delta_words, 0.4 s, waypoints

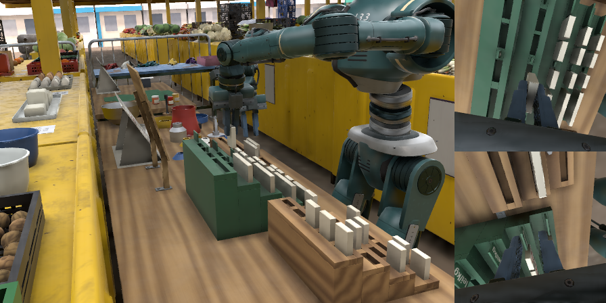R 61 356 1398, 5 98 -16, 95 0 30, 25. L -3 282 1149, -5 99 16, 95 0 31, 11. Base. Camera 516, -1 29 96, 100 5 0

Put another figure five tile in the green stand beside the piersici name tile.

R right 7 down 31 away 75 tipaway 0 L left 3 down 44 away 4 tipright 1 close 11 B499500500
